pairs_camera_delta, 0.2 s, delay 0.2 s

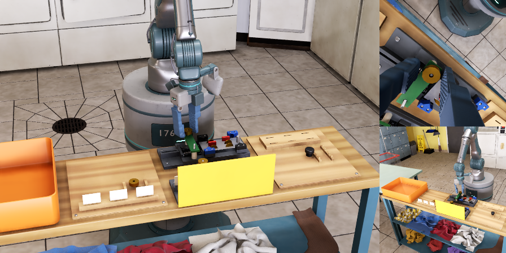R 8 6 1756, 5 86 52, 78 -36 51, 38. Base. Camera 1725, 0 -87 -48

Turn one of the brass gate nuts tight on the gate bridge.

position x=-14 y=-3 z=+6 rotation rx=+0.1 ry=-45.7 rz=-25.4 | base forward=+0 left=+0 turn_left=+0.0
